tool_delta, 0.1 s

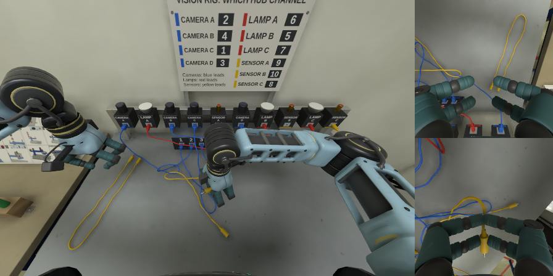R 28 436 185, 0 100 0, 44 0 -90, 0, tips 19 -5 109, 19 6 108, -19 11 107, -19 -11 107. L -290 339 217, 1 100 0, -100 1 0, 25, tips 19 21 109, 19 -21 109, -19 -20 109, -19 20 109. Base. Head 0 47. Camera 574, 0 73 68, 100 0 0

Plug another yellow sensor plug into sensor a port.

R515484483501500548500t500512489i500483483m500485487r500516487 L500500500500500500501t500500500i500500500m500500500r500500500 B500500500
